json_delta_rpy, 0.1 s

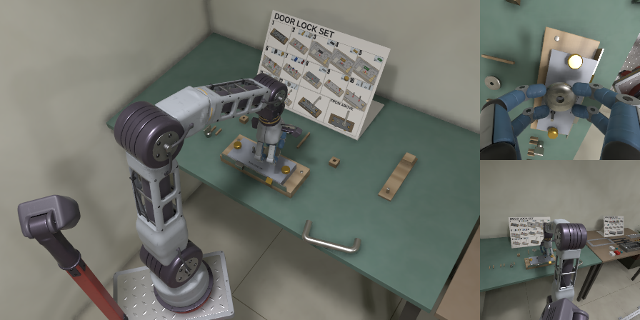R 575 -330 93, 2 0 -100, -85 53 -2, 35, tips 18 -26 130, 18 25 130, -18 25 131, -18 -24 130. Base. Camera -295 -185 1143, 64 -3 -77, -17 -98 -10

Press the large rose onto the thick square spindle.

{"arm": {"position": {"x": 0.0, "y": 0.0, "z": -1.4}, "grip": 0.16}}
